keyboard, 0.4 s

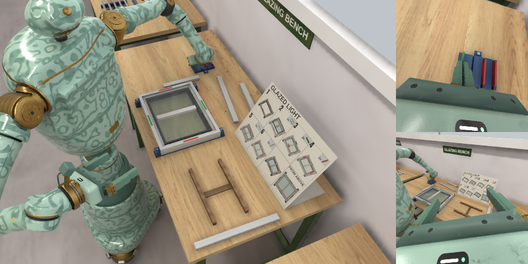R -208 707 486, 65 18 73, 75 -29 -60, 110. L -22 1105 1437, -26 71 65, 93 1 37, 3. Base. Camera 2017, 0 76 65, 100 0 0

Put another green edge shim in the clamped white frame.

L> a17 r50 s44 x2
